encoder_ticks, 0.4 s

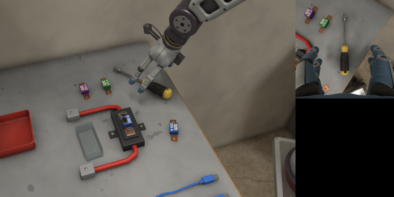R joints 19 12 124 -5 19 99, 802 -181 71, 39 -17 -91, -40 -92 0, 126, tips 18 -74 146, 18 74 147, -18 74 147, -18 -74 147. Torso joints 307. Base. Camera 643 572 715, 16 -69 -70, -97 -23 0
2269,2186,3462,1987,2260,3172,126,18,-74,146,18,74,147,-18,74,147,-18,-74,147,307,0,0,2048

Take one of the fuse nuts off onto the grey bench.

2242,2185,3456,1970,2288,3097,116,18,-62,147,18,67,147,-18,67,147,-18,-67,147,307,0,0,2048
